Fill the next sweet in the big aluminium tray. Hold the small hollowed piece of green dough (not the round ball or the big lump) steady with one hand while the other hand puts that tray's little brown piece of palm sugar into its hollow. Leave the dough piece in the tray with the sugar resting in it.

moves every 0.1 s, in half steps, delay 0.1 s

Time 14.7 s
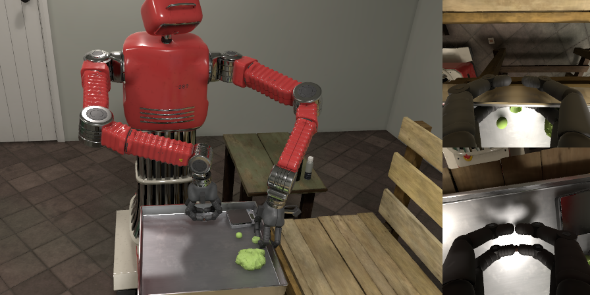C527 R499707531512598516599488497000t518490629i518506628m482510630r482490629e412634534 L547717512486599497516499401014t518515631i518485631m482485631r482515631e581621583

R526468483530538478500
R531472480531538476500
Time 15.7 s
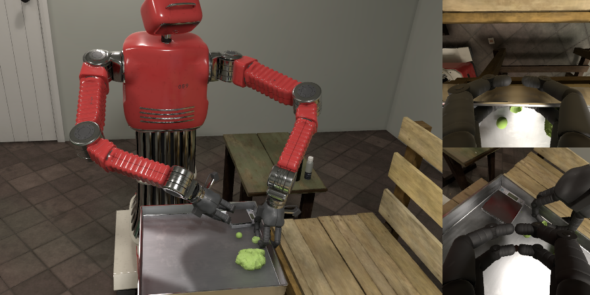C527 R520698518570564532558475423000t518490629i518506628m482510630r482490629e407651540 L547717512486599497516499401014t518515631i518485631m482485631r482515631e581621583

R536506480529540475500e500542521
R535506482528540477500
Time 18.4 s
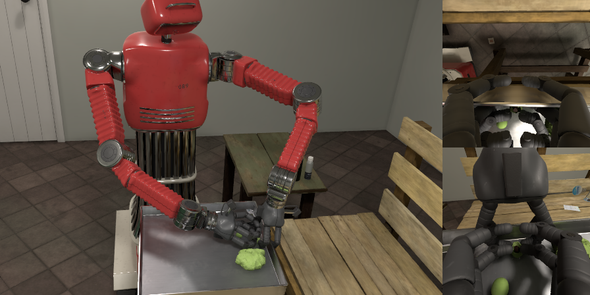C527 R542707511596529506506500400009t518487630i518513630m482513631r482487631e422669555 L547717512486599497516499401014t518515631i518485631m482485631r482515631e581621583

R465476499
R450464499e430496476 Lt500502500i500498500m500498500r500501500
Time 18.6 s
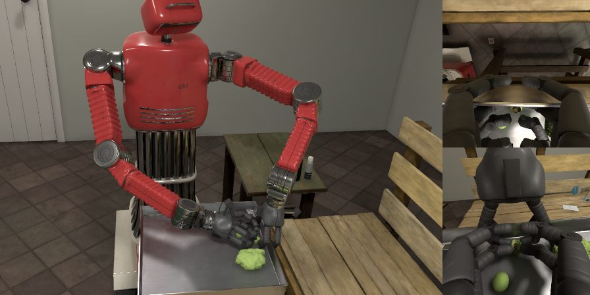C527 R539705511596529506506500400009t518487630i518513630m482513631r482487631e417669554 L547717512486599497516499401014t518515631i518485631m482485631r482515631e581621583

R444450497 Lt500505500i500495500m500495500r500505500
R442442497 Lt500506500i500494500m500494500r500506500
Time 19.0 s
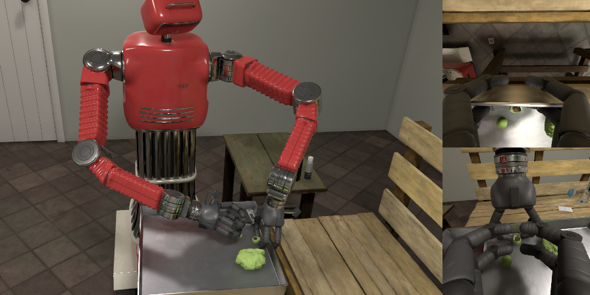C527 R527694510596529506506500400009t518487630i518513630m482513631r482487631e401666548 L547717512486599497516500401025t518521631i518480631m482480631r482520631e581621583

R458438499 L502480501
R465446499 L506462502
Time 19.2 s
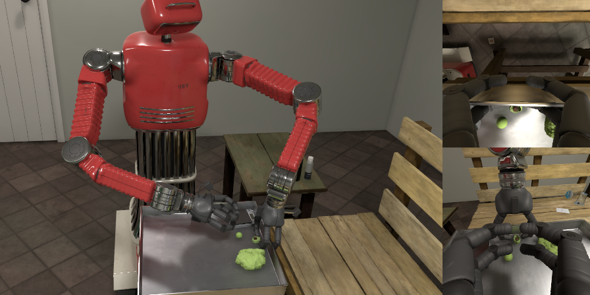C527 R523688510596529506506500400009t518487630i518513630m482513631r482487631e395663546 L547716512486599497516500401026t518521631i518479631m482479631r482521631e581621583

R475458500 L513438504
R485474502 L519420506
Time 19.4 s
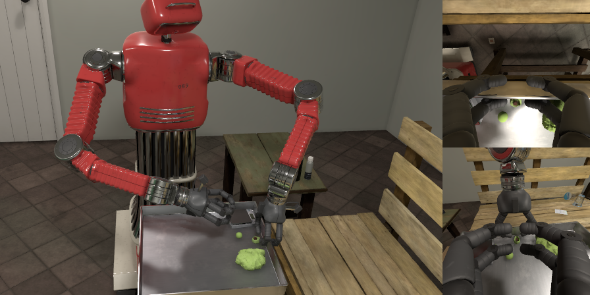C527 R520683510596529506506500400009t518487630i518513630m482513631r482487631e391661545 L549708513486599497516499401026t518521631i518479631m482479631r482521631e583618584

R493486502 L527412506e521454521
L530418505
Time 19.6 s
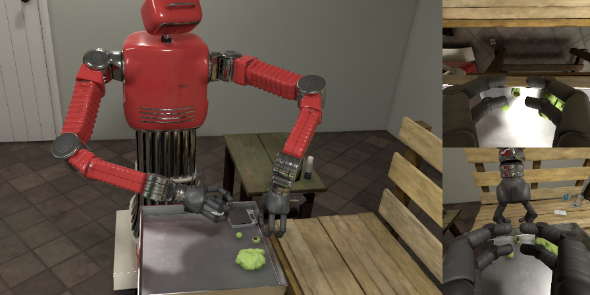C527 R519683510596529506506500400009t518487630i518513630m482513631r482487631e390660545 L552699513487599497516499401026t518521631i518479631m482479631r482521631e585613587

L526438504
L519460506
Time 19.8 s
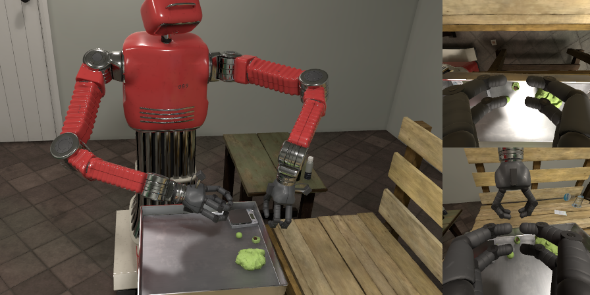C527 R519683510596529506506500400009t518487630i518513630m482513631r482487631e390660545 L554695513486599497516499401026t518521631i518479631m482479631r482521631e587610589

L510478503
R500496500
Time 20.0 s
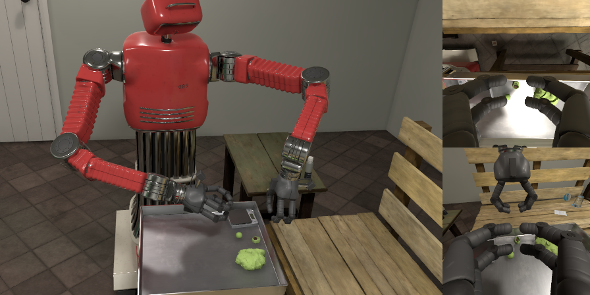C527 R519683510596529506506500400009t518487630i518513630m482513631r482487631e390661545 L555692514486599497516499401026t518521631i518479631m482479631r482521631e587609590

hold
hold
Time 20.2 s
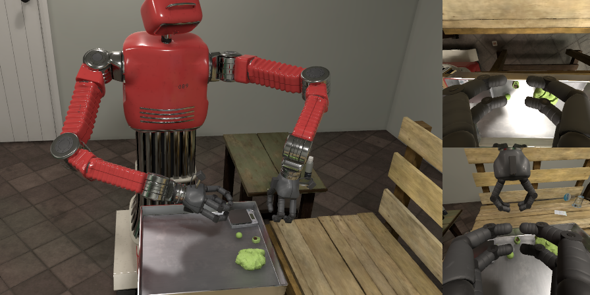C527 R519682510596529506506500400009t518487630i518513630m482513631r482487631e390660545 L555692514486599497516499401026t518521631i518479631m482479631r482521631e587609590

hold
hold
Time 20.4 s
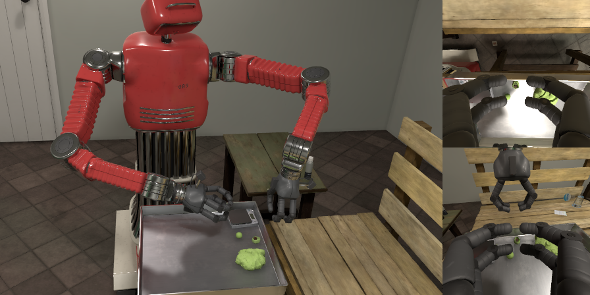C527 R519682510596529506506500400009t518487630i518513630m482513631r482487631e390660545 L555692514486599497516499401026t518521631i518479631m482479631r482521631e587609590

hold
hold
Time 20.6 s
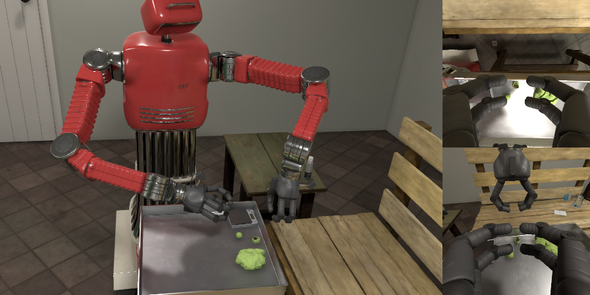C527 R519682510596529506506500400009t518487630i518513630m482513631r482487631e390660545 L555692514486599497516499401026t518521631i518479631m482479631r482521631e587609590

hold
hold
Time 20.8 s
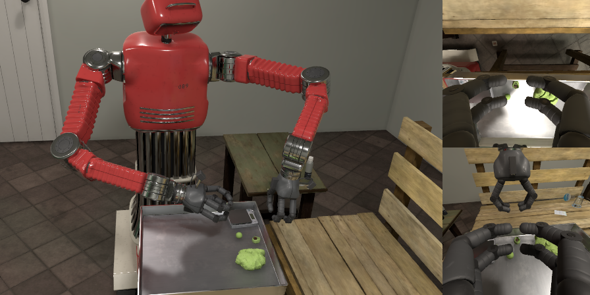C527 R519682510596529506506500400009t518487630i518513630m482513631r482487631e390660545 L555692514486599497516499401026t518521631i518479631m482479631r482521631e587609590

hold
hold
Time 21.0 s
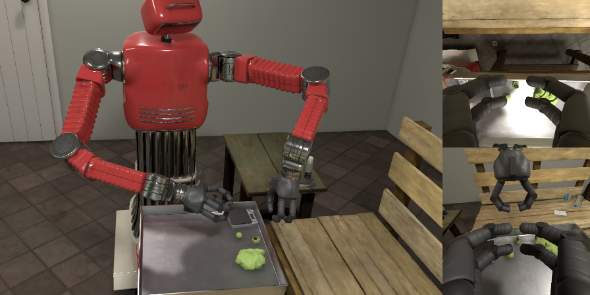C527 R519682510596529506506500400009t518487630i518513630m482513631r482487631e390660545 L555692514486599497516499401026t518521631i518479631m482479631r482521631e587609590

done
